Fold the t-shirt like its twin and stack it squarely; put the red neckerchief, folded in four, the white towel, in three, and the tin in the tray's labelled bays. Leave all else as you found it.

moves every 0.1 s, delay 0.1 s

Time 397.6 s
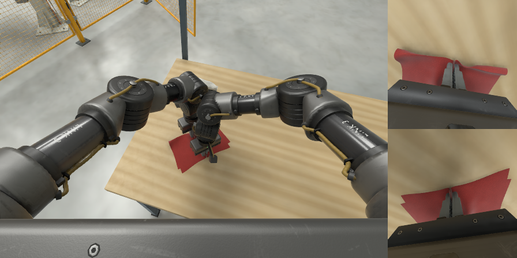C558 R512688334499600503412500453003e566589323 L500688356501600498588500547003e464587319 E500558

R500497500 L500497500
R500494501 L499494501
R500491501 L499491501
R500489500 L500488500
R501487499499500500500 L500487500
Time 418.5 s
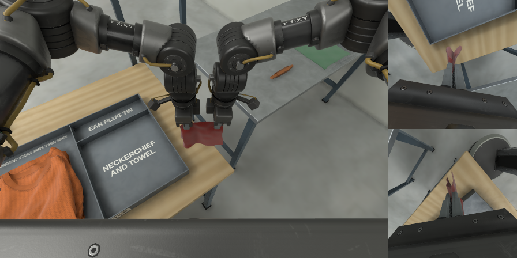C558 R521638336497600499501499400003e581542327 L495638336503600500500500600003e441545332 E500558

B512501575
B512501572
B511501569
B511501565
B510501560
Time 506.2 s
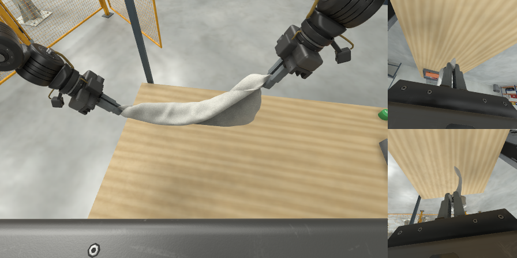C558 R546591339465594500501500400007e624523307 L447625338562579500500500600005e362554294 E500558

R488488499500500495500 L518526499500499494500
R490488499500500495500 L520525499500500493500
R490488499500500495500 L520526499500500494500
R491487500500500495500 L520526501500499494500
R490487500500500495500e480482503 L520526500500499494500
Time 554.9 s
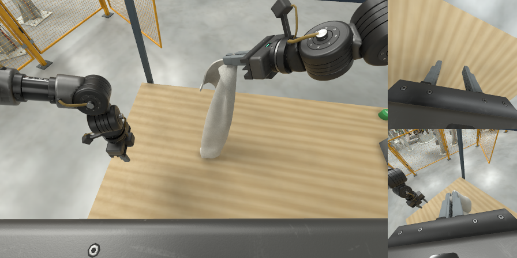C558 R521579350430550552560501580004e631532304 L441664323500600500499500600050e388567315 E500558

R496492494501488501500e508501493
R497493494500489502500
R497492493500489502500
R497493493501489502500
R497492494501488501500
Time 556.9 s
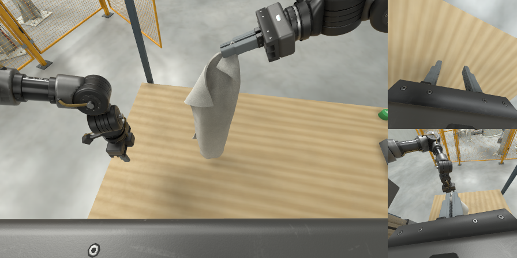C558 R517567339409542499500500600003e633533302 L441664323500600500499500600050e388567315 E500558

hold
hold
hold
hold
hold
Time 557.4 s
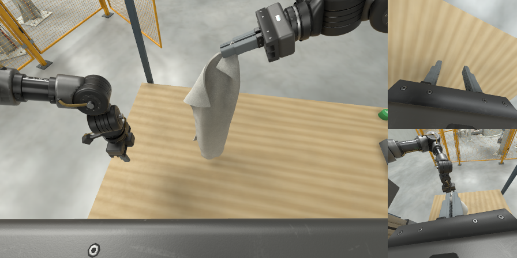C558 R517567339409542499500500600003e633533302 L441664323500600500499500600050e388567315 E500558

hold
hold
hold
hold
hold
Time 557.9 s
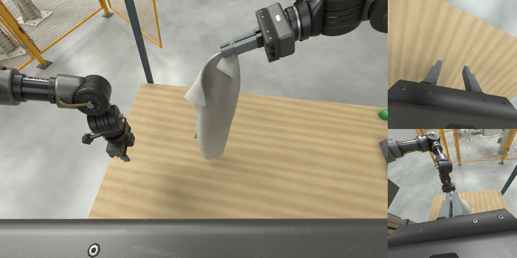C558 R517567339409542500500500600003e633533302 L441664323500600500499500600050e388567315 E500558

hold
hold
hold
hold
hold
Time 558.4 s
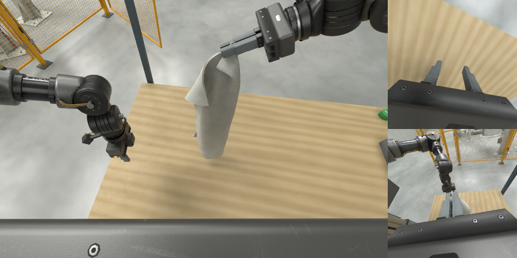C558 R517567339409542500500500600003e633533302 L441664323500600500499500600050e388567315 E500558

hold
hold
hold
hold
hold
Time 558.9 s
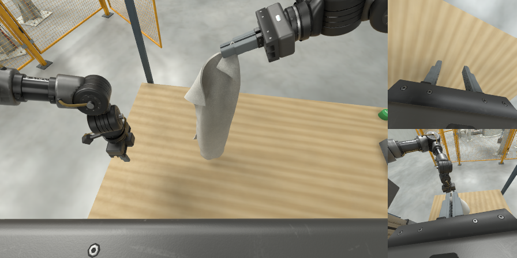C558 R517567339409542500500500600003e633533302 L441664323500600500499500600050e388567315 E500558

hold
hold
hold
hold
hold
hold
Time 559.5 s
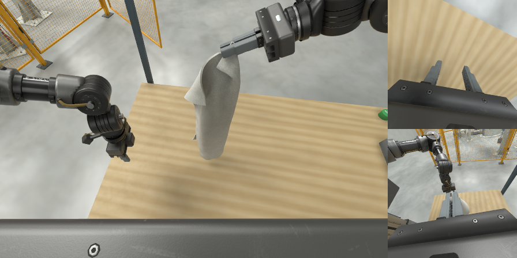C558 R517567339409542500500500600003e633533302 L441664323500600500499500600050e388567315 E500558

hold
hold
hold
hold
hold
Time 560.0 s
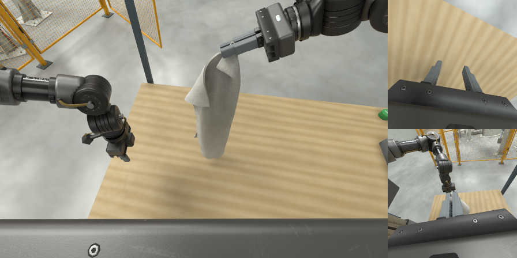C558 R517567339409542500500500600003e633533302 L441664323500600500499500600050e388567315 E500558

hold
hold
hold
hold
hold
hold
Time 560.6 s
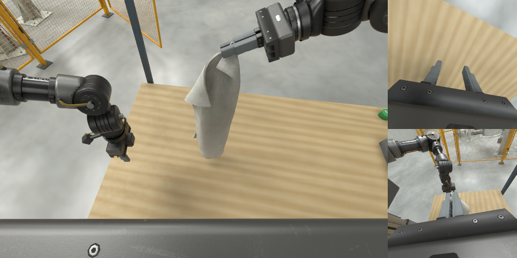C558 R517567339409542500500500600003e633533302 L441664323500600500499500600050e388567315 E500558

hold
hold
hold
hold
hold
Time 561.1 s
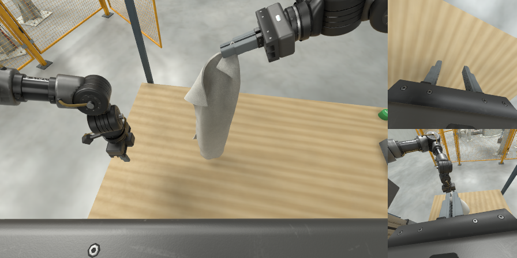C558 R517567339409542500500500600003e633533302 L441664323500600500499500600050e388567315 E500558

hold
R500499501501501500500 L501499500500499499500
R500499503501502500500 L502498501500499497500
R500499506500504500500 L504497502501498496500
R500499508500506500500 L505496503501497495500
R500499510500507500500 L506494504502496493500
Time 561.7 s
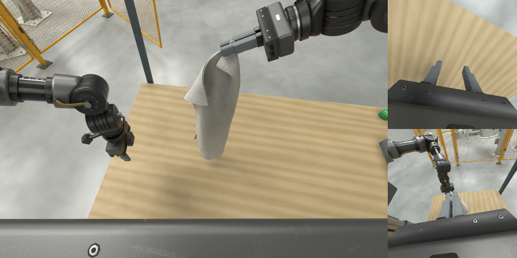C558 R517567341409542504504500600003e633533302 L442663324504600501497499600050e385567314 E500558

R500499511500508500500 L507493505502495491500
R500498512500509500500 L508493505502494491500
R500498513500510500500 L507493505502494491500
R501499513500510500500 L507494504502495491500
R501499512500510500500 L508493505502495491500
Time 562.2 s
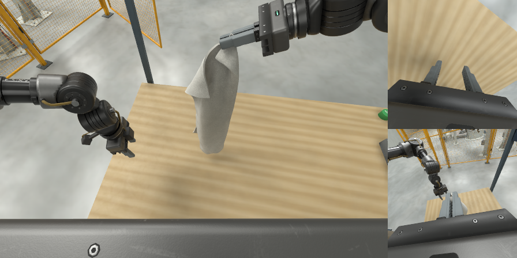C558 R517566347411542518519500598003e633533302 L446660326518598505487497599050e378567308 E500558

R500499512500509500500 L508493505502495491500
R500498513501509500500 L508493505502495491500
R501498513501510500500 L507493505502495492500
R501498512500510500500 L507492505502495491500e490500490
R501499512500509500500 L507492505502495491500
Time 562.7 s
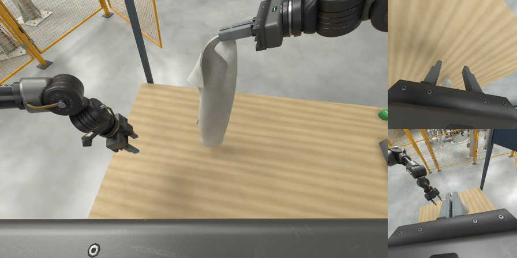C558 R517566354415542532536500593003e632532303 L450656329532594511478496597050e372568303 E500558

R501499512500509500500 L507493505502495491500
R501498513500510500500 L507493505502495491500
R501498513500510500500e495493503 L507492505502495491500
R500499512500509500500e495492503 L507492505502494492500
R501499512500509500500 L507492505502494492500
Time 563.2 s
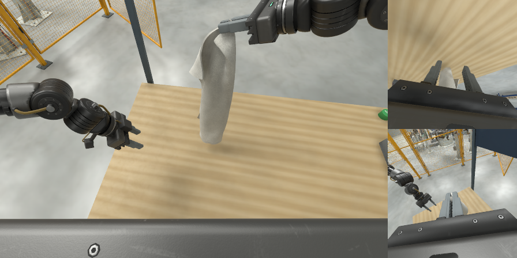C558 R517565361422542547552500586003e629529305 L454652332547586519467497594050e367570297 E500558

R501499512500510500500 L507493505502495491500
R501499512501510500500 L507492506502495491500
R501498512501509500500 L507492506502495491500
R502498512500509500500 L507492506502495491500
R502499512500510500500 L509492505503495492500
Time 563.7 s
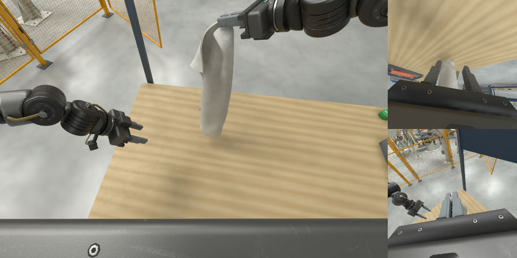C558 R518565367430542558564500577003e626527307 L457648335556579526459500591050e364573292 E500558

R501499512500511500500 L510490506505494493500
R502500512500511499500 L511490506506494493500
R502500512500510499500 L511490506505494493500
R502500512500511500500 L511490506505494493500
R502499512500511500500 L511490507505494493500
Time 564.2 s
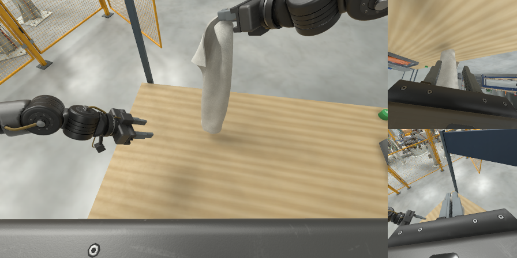C558 R519565374443542571578500563003e619524311 L463643339563567539448498586050e363577289 E500558

R502499512500511500500 L511491506505494493500
R502500512500510500500 L511490506506494493500
R502500512500510500500 L511489506506494494500
R502499512501511500500e479487507 L511490506505494494500
R502499511501511500500 L511490506505495493500e504510499
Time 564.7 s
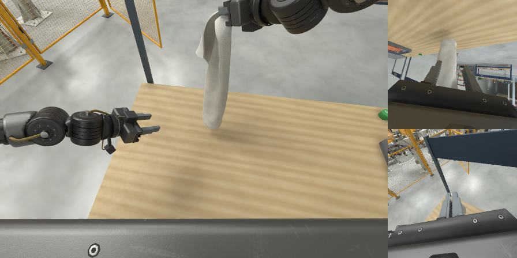C558 R520565380455542579587500549003e611519314 L468638342565557551440497580050e364583288 E500558

R502500511500511500500 L511490506506495493500
R502500511500511500500 L511490506506494493500
R502499511500511500500 L510490506505494493500
R503499511500511500500 L510489506505494493500
R503500511500510500500 L511489506506494493500
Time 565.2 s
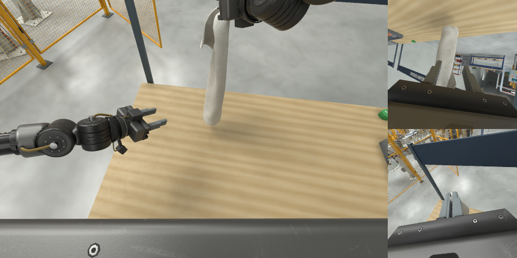C558 R521564386473542587595500530003e599514318 L474632345565542563431498572050e367590287 E500558

R502500511500510500500 L511490506506494493500
R502500511500510500500 L511490506505494494500
R502500510500510499500 L509490506504495494500
R502500508500509499500 L507492504504496495500
R501499505500506500500 L505494503504497496500
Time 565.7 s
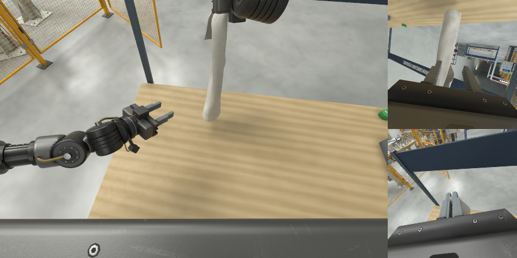C558 R522565392488542590599500513003e588512320 L479627348563530572424500566050e372600285 E500558

R501499503500504500500 L504496502503497497500
R502499502 L503497501
hold
hold
hold
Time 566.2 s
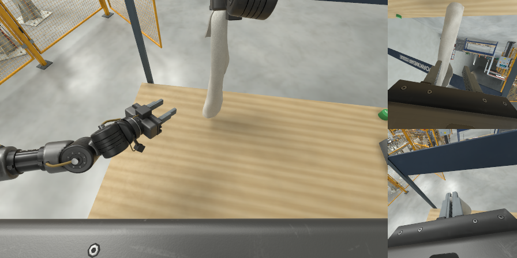C558 R522564393491542590599500510003e585512321 L480626349561526575423500564050e374602285 E500558

hold
hold
hold
hold
hold
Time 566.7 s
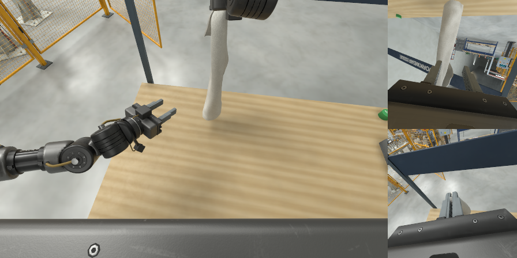C558 R522564393491542590599500510003e585512321 L480626349561526575423500564050e374602285 E500558

hold
hold
hold
hold
hold
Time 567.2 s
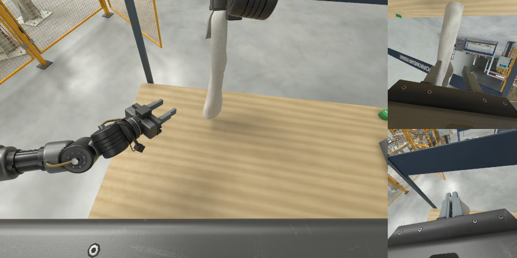C558 R522565393491542590599500510003e586512321 L480626349561526575423500564050e374602285 E500558

hold
hold
hold
hold
hold
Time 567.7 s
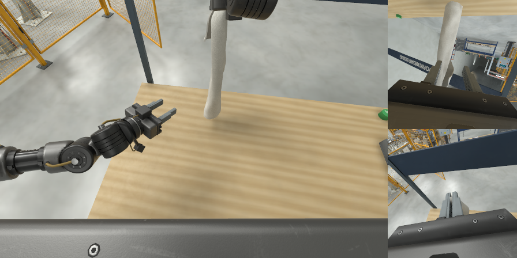C558 R522565393491542590599500510003e585512321 L480626349561526575423500564050e374602285 E500558

hold
hold
hold
hold
hold
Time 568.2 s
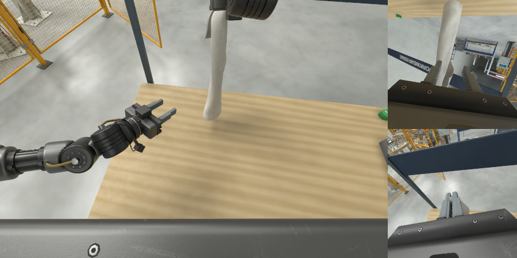C558 R522564393491542590599500510003e585512321 L480626349561526575423500564050e374602285 E500558

hold
hold
hold
hold
hold
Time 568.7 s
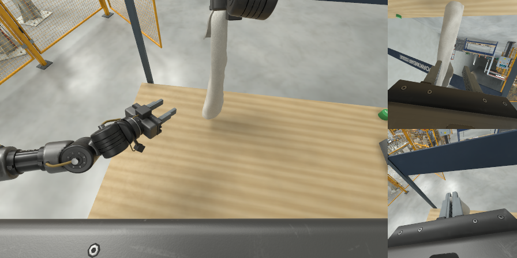C558 R522565393491542590599500510003e585512321 L480626349561526575423500564050e374602285 E500558

hold
hold
hold
hold
hold
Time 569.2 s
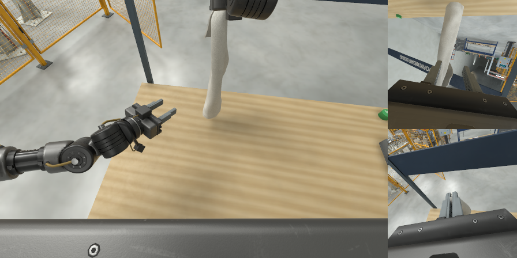C558 R522565393491542590599500510003e585512321 L480626349561526575423500564050e374602285 E500558

hold
hold
hold
hold
hold
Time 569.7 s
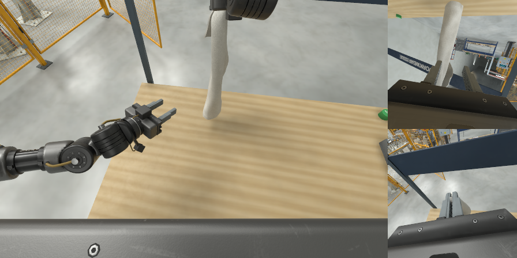C558 R522565393491542590599500510003e585512321 L480626349561526575423500564050e374602285 E500558

hold
hold
hold
hold
hold
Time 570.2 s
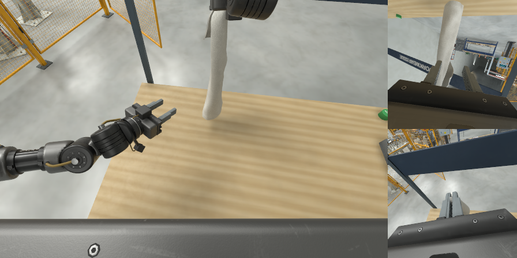C558 R522565393491542590599500510003e585512321 L480626349561526575423500564050e374602285 E500558

hold
hold
hold
hold
hold
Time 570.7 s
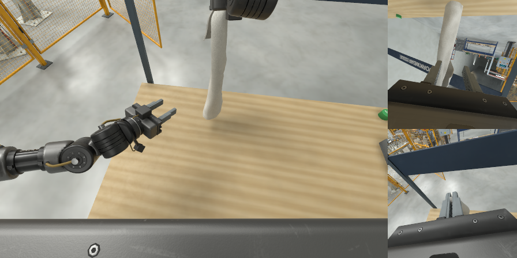C558 R522565393491542590599500510003e585512321 L480626349561526575423500564050e374602285 E500558

hold
hold
hold
hold
hold
